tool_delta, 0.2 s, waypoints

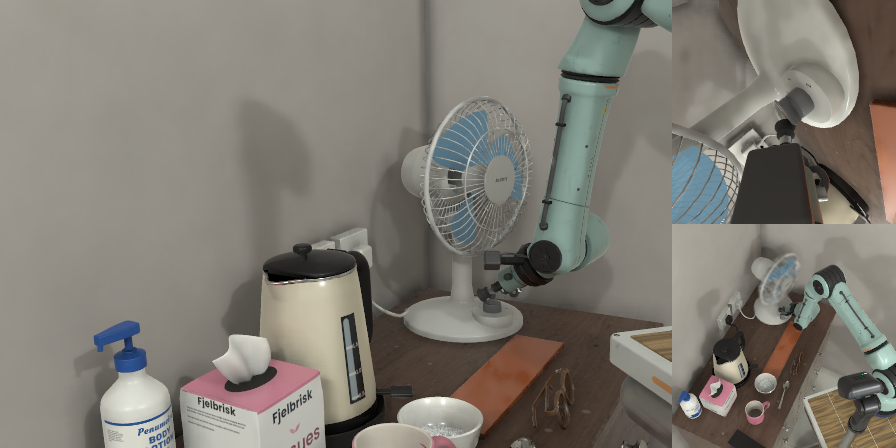R 230 386 1132, -61 59 53, 32 80 -51, 40. Camera 454, -1 22 98, 100 5 0

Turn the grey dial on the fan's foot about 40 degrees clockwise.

R499495500500508503500
